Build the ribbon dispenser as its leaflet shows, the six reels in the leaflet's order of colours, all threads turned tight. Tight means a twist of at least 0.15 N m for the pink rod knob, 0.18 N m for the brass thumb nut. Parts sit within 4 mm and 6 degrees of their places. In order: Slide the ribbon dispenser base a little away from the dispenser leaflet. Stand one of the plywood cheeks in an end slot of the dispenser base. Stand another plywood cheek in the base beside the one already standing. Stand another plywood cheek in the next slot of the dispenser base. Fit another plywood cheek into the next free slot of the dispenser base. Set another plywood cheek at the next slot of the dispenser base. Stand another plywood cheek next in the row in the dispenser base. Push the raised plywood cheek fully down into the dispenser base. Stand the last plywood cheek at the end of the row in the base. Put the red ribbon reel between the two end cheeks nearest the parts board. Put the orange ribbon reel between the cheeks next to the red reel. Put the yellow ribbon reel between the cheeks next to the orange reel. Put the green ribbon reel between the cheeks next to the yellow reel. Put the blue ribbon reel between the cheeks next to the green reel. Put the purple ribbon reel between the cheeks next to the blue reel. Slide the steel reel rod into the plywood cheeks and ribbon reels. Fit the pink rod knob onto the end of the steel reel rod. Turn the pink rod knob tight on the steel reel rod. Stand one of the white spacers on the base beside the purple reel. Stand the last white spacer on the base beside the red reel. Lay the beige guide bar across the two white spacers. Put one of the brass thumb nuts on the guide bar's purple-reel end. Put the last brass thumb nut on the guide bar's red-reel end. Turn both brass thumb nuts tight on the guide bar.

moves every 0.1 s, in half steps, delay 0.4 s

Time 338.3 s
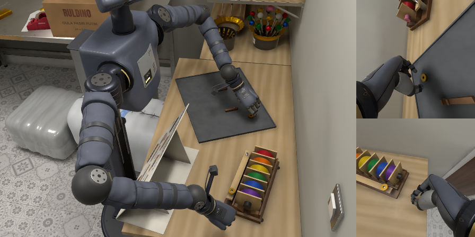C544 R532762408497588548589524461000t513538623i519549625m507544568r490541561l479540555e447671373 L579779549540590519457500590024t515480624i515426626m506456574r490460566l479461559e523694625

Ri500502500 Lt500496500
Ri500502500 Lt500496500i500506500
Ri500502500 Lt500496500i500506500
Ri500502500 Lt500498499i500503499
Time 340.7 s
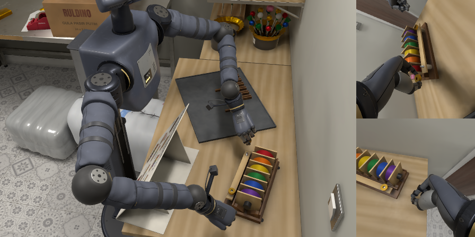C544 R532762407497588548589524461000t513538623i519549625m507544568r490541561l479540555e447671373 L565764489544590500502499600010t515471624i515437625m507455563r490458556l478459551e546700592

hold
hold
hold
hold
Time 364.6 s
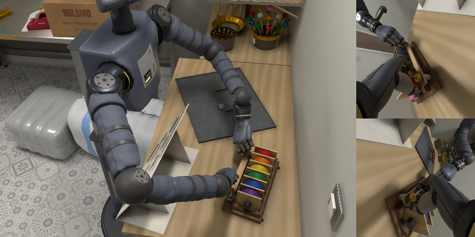C544 R543770436544590506485501599018t514522624i516567625m506544568r491540559l479539554e470681379 L564771482540590484539499592016t515475624i515431625m507457569r490460561l478460554e536719587

R499500504499510502500t500509498i500495498m500500499l500500499 L502500504500514500500t500496499i500503499
R499500504500526500500t501519495i502488496m500500497r500500497l500500497 L501500506500538500500t501492498i501509498m500500497r500500497l500500498
R499500504500542500500t502527492i503482493l501500497 L502500504500556500500t501491497i501510498l501500497
R498500506502554501500m500500497r500500497e485476490 L504502505500566500500t500490497i501512497m500500497r500500497
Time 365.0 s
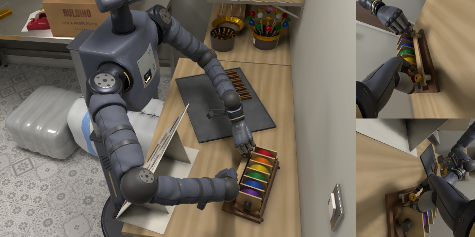C544 R543770436542589515465501594013t515526625i515564626m506544574r490540566l479539560e473683381 L564771481543590496509500600011t515471624i515433625m506457574r490459566l479461559e529727584

R498500506502558501500i503482493m500500497r500500497l501501498 L504500508500572500500t500487496i501512497m500500497r500500497l501499497e542454495
R500500507500556500500m500500497r500500497l501500498 L507500507500574500500t500484495i502514496m500500497r500500497e531472480
R500500510501546498500t505524492m500500497l500500498 L507500505499566502500t501482494i503517495m500500497r500500497l500500498
R500498507501534498500m500500497r500500497l500500498 L505498503499554502500t501481493i504520493m500500497r500500497l500500498
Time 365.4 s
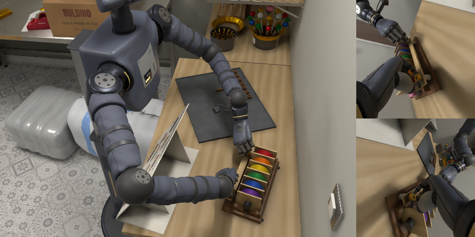C544 R543770436544590505487501599010t514528624i516561624m507544572r490540563l479539557e471682380 L564771481541590484537499593009t516469624i516434625m506457571r490460564l479461557e534721586

R499498504500526500500t505521494i502486495e544454518 L503498502499544502500t500484495i502517495
R499498502500516500500t502509498i501494498m499500500r500500499 L502500501499528502500t500493498i500507498m501500500r500499500l500499500
Rt499500500i500501500m500500502r500500502l500500501 L500500500500508500500t500501500i499499500m500500502r500500502l500500501
R497500501500490500500t499498500i500502500r500500502 L497500498501482498500t500502500i500498500
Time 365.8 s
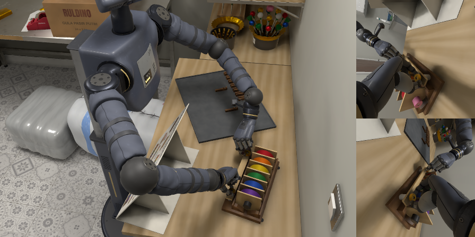C544 R543771436544589490523500597010t513527625i516560624m507544568r490540561l479540555e475672380 L564771482528590467576500564007t516468624i516435625m506457568r490460560l479461555e541714584

R497500501500476500500t500497500i500503500 L497500498501460498500t500503500i500497500
R498500499500462500500t501497499i500504500 L497500498500442500500
R499500494499450502500i500503500 L495500497500430500500
R500500490497444501500t500499499 L495500494500426500500
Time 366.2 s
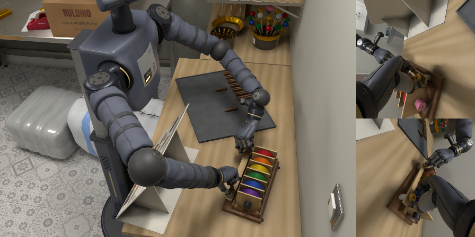C544 R543770436543589486532500595012t512526625i516562624m506544568r491540560l479540554e480666382 L564771482523590463585500553010t516469624i515433625m507457568r491459560l479460554e543713579

R500498493500442500500t502504500i499501501m499499505r500500505l500499505e499536504 L495498494499426502500t499499501i500501501m500500506r499500505l500500505
R501500496502446501500t502506500i499499501 L499498494497432501500t499497501i500509501
R503500499500456500500 L501498496498440499500i500504500
R500500500500474500500t501501500i500495500 L501498498501462498500t500496500i501507500
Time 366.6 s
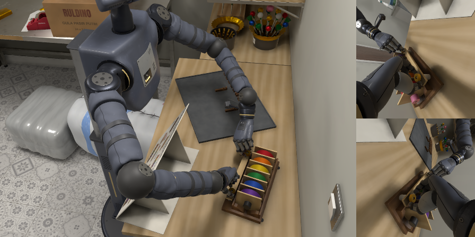C544 R543770436544590499502501600018t513522624i516566624m507544569r491540561l479540555e472676379 L564771482537590477554499584013t516472624i515430625m506456569r491460561l479460555e540715586

Rt500501500i500498500 L502500501501486498500t501492498i501509498m500500499
R501500503500512500500t501508498i501493498m500501499r500500499l501500499 L503500502500514500500t502484495i502517495m500500497r500500497l500500498
R499500504500528500500t501517496i502486495m500500497r500500497l501500497 L504502505500538500500t502479492i503521492l501500497
R498500506500542500500t502523493i503480492e481484489 L503502507500558500500t502482494i503518494m500500497
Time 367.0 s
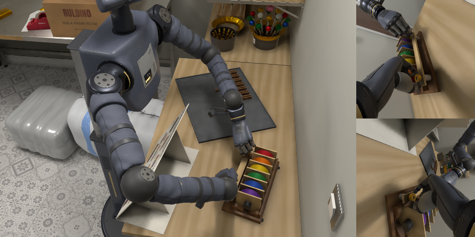C544 R543770436542589514467501594014t515526624i515566625m506543574r491540566l478539560e474682381 L563771481543590495512500599011t515471625i515433626m506457574r490460566l479461559e533723585

R498500506500554500500i503482493m500500497r500500497l501500497 L504500508500568500500t501481493i503519493m500500497r500500497l501499498
R498498506500558500500t504524492i503482493m500500497r500500497l501500497 L506500509500572500500t501479492i503522492m500500497l501500498e539454493
R500498507502556501500m500500497 L507500507500574500500t501478492m500500497r500500497l500500498
R500498507503550499500t504523493m500500497r499500497l500500498 L507500505499570502500i504524491m500500497r500500497l500500498
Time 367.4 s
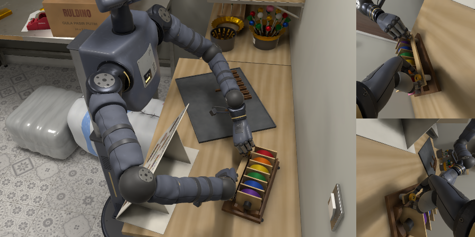C544 R543770436544589510478500597010t514527624i516561624m506543572r491540564l479539558e473682380 L564771481542590489527500596008t516469624i515435626m506456572r490460563l479460557e534721586

R498498506501540498500m500500497r499500497l500500498 L505498503499562502500m500500497l500500498
R498498503500526500500e547452523 L503498502497542501500m500500497r500499497l500499498
Rt505523492m500500497r500501498l500501498 L502498501497520501500t501480493i504522492m500500497l500499498
L500498500500506500500t500485495i503518494r500499498l500499498
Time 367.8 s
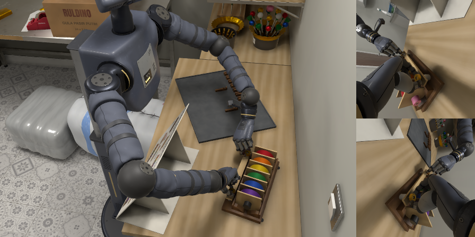C544 R543771436543590492518500598010t514528624i516561624m506543568r491540561l480539555e473674379 L564771482531590470571499570007t516468624i515435626m507456568r490460561l479460555e542712585

Lt499489497i502514496m500499498r500499498
Rt504521494i503483494m500501499r500501499l500501499 Lt499492498i502510497r500499499
Rt502509498i501492498 Lt500496499i501505499
R498500503500498500500t500499500i500500499m500500501r500499500l500500501 L501500498500498500500t500499500i500499500m500501501r500501501l500500501
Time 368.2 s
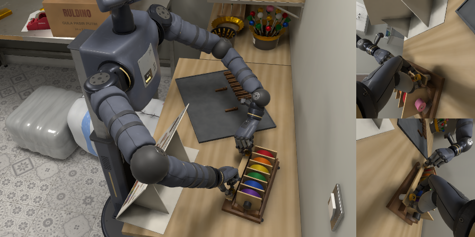C544 R543770436542590486533500594010t514528624i516561624m506544565r490540558l479540552e482665383 L564771482522590462586500551007t516468624i515435626m507456564r490459557l478459552e544711580

R498500503500492500500t500498500i500501500r500499501l500499501 L499500497500486500500t500501500i499499500
R499500502500484500500t500497500i500503500 L498500496500470500500t500502500i500498500
R498500499500474500500t500498499i500504500 L497500498500456500500t500503500i500497500
R498500496500464500500t500498500i500504500e444560479 L497502498500446500500t499505500i500496500m500500504r500500502l501501502
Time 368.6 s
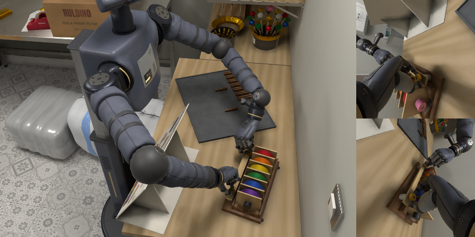C544 R543770436542590486533500594011t514527624i515562625m506544564r490541557l478541551e482665383 L564771482522590462586500550010t516469624i515434626m507455563r490458556l478459551e544711579

R500500493497458501500 L497502498500442500500i500498500m500500506r500499504l501501504
R501498496500454500500t501500500i500502500m500500502r500500502l501500502 L495500497500442500500m500500506r500500505l500500503
R501498496500452500500t501501500i499502501m500500506r500500504l500500503 L497498498500442500500m500500506l500500503
R501500496500452500500t502503500m500500509r500500507l501499507 L496500495500442500500t500497500i500504500m499500505r500501505l501501504
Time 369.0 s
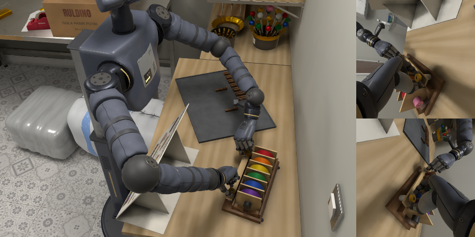C544 R543771437544590492519500598017t513523624i516565624m506544565r490540558l478540552e476671380 L565771482531590469571500570014t516472624i515431626m507456564r490459557l478459552e543712583

R501500498500458500500t501507501i500498501r500500506 L499498494498446499500t500494500i500507500
R501500498500468500500t501505500i500495500 L501498496498452499500i500508500
R501500498500480500500t500499500i500494500 L501498498500468500500t499495500i500507499
Rt500503499i500498499 L502500501500488500500t500498499
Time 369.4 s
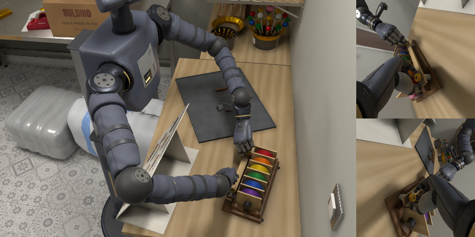C544 R543770436544590506485501599018t514523624i515568625m506543569r490540561l478540555e470681379 L564771481541590485536499593018t515476625i515429626m507457572r490459562l478460556e540714587

R499500504500510500500t501509498i501493498m500500499r500501499l500500499 L501500503501514498500t501489497i502513496m500500498r500500498l500500499
R499500504500528500500t501518496i502487496m500500497r500500497l500500497 L501502506501536498500t502481494i503521493m500500497r500500497l500500497
R497500505500542500500t501519495i502486495l501500497e479480488 L500500507500554500500t503478493i504523492
R497500505500552500500t502521494i502485495m500500497r500500497 L502500508499564502500t502478492i504523491m500500497r500500497
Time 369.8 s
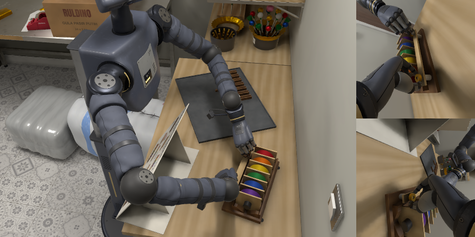C544 R543770436542589516465500594014t515525625i515564626m506544574r490540566l479539560e473684381 L564771481543590496508500600011t515472625i515434626m506457574r490460566l479461559e534722585

R498498506500558500500t503522493i503483494m500500497r500500497l501501497 L503500509500566500500m500500497r500500497l501499498e537450496
R499500509500558500500t504523493i503481493m500500497 L504500508500564500500m500500497l501499498e523474484
R499500509502548501500m500500497r500500497 L503500507499556502500i504524491m500500497r500500497l501499498
R499496509503534499500m500500497r499500497l500500498 L504498505499546502500m500500497l500500498
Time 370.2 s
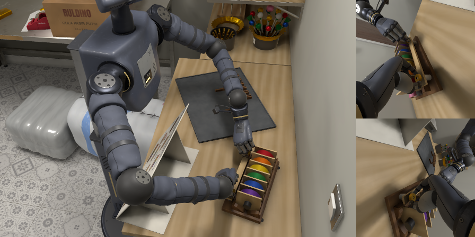C544 R543771436544589506487501599011t514527624i515562625m506544572r491540563l479539557e471682380 L564771481541590484537499593009t515470624i515436626m506457571r490460563l479461557e539716587

R498496506500524500500t504520494i503485494e541458518 L504498505500538500500t502482494i503520493
R496498502500516500500t501509498i501494498m500499500r500501500l500500499 L502498504500524500500t501493498i502509498m500500501r500499500l500500499
R496500502499506502500t499500500i500501500m500500502r501500502l500500501 Lt500501500i500499500r500500501l500500501
R496500502500490500500t500498500i500502500 L499500502500486500500t500502500i500498500
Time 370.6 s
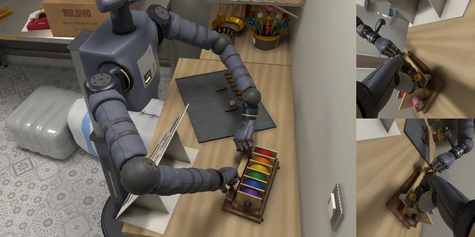C544 R543771436543590490524500597010t514527624i515561625m506544568r491540560l479540554e475672380 L564771481530590468572500569008t515469624i515435625m506456568r490460560l479460554e544709584

R498498503500476500500t501497500i500503500 L497500501502464501500t500503500i500498500
R498500499498462499500t501497499i500504500 L496500499503448499500t500504500i500497500
R499500494498452499500 L495500497501440498500t500504500
R500500490500446500500 L495500497498438499500i500498499
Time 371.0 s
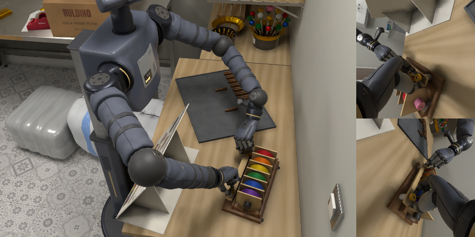C544 R543771436542590486532500595013t513526625i516563625m507544568r491540560l479540554e480666382 L565771481526590465581500559011t515471624i515433626m506457568r491460560l479460554e545709581

R500500493500444500500t501502501i499502501m500500504r499500503l500500503e499536504 L495498494497436501500t500500501i500502499m500500503r500500503l501501502
R501500496500448500500t501510501i499498501m500500506r499500506l500499505 L497498493499438502500t500496501i500506500m500500506r499500506l500501505
R503498499500454500500t501511500 L501498496500442500500t500496500i500504500l500501505
R501500498499470502500t500503500i500494500l500500503 L502498497499458497500t500494500i500504500
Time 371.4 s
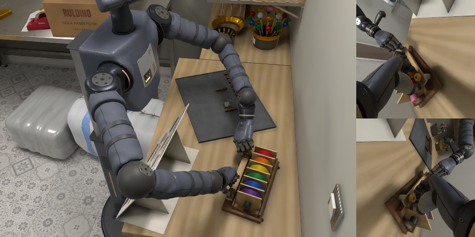C544 R543770436545589499503500600018t514522624i516566625m507544569r491540560l479540554e472675379 L564771482538590478552499585016t515475624i515430626m506456568r491460560l479460554e544709586

Rt500505499i500496499 Lt500497499
R499500504500508500500t501512497i502490497m500500498r500501498l500501499 L501500503500510500500t500490497i501511497m500500499r500499498l501500499
R498500506500524500500t502522493i503483493m500500497r500500497l501500497 L501502506500534500500t502481494i503518494m500500497r500500497l501500497
R498500506500540500500t502525491i504480492l501500497 L501500506500552500500t502478492i504522492
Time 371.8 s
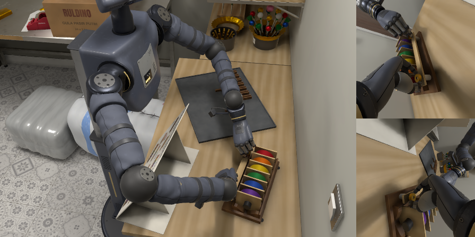C544 R543770435543589514467500595013t515527625i515565626m507544574r490540566l479539559e473681381 L564771481543590495513500599012t515472625i515433626m506457573r490460565l478461559e538718586

R498500506500550500500i503481493m500500497r500500497l501501497e487476491 L500500507500560500500m500500497r500500497l501500497
R498498506500556500500t503525491i503481493m500500497r500500497l501500498 L502500508500562500500m500500497r500500497l501499497e537444496
R499498509502556501500t504525492m500500497r500500497l500500498 L504500508502562501500m500500497
R498498511503552499500i503480493m500500497r500500497l500500498 L503500507501562503500t502480493i502522492m500500497r500499497l500500498
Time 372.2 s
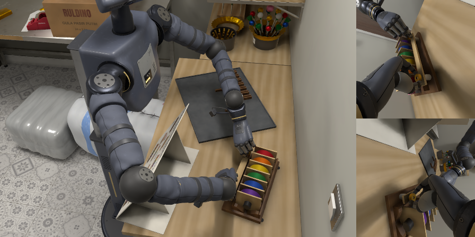C544 R543771436543589510476501597011t515528625i516562625m507544572r490540564l479539558e473681380 L564771481543590490525500597009t515469624i515435625m506456572r490460564l479461558e538717586

R499498509501542498500 L503500507499558502500m500500497l500500498
R498498506500530500500t506525491i502481493m500500497r500501497l500501498 L501498506499544502500
R498498503 L501498503500522500500t502486496i503516495m500500497r500499497l500499498
Rt507526491i503482493m500500497l500501498 Lt502484495i503518494
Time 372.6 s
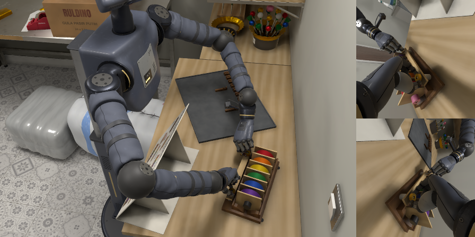C544 R543771436544590493515500599010t513528624i516562625m507544569r490540561l479540555e473675379 L564771481534590473564499577008t515468624i516435625m506456568r490460561l479460554e546706585

Rt506525492m500500497r500501498 Lt502486496i503516495m500499498
Lt501488497i502513497m500499498r500499499l500499499
Rt503514496i501489497m500500499r500501500 Lt501493498i501507498m500500499
R498500503t500501500i499499500m500500502r500499501l500500501 L498500503t500499500i500501500m500501501r500500501l500500501
